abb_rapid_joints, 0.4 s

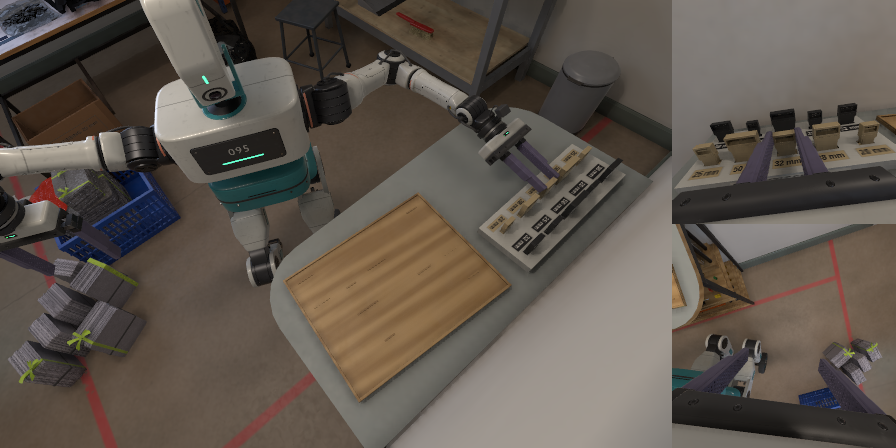R joints 155 65 -117 105 -56 115 -138, 330 -351 232, 0 0 -100, 0 -100 0, 128. L joints 116 140 -110 113 -116 20 7, 337 709 69, 86 44 -27, 45 -89 -1, 39. Torso joints 170. Base. Camera 746 157 833, -50 2 -87, 23 97 -11
T_ROB_R: MoveAbsJ [155.0,65.3,-116.8,105.4,-55.6,115.1,-138.3], vmax, fine, tool0;
T_ROB_R: g_MoveTo 128.0;
T_ROB_L: MoveAbsJ [115.7,139.7,-110.4,112.7,-116.4,20.4,7.2], vmax, fine, tool0;
T_ROB_L: g_MoveTo 39.0;
Set_torso [170.2];
Set_base [0.0,0.0,0.0];

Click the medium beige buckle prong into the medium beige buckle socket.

T_ROB_L: MoveAbsJ [115.2,139.3,-108.9,113.2,-116.3,22.2,7.9], vmax, fine, tool0;
T_ROB_L: g_MoveTo 0.0;
Set_base [0.0,0.1,0.0];
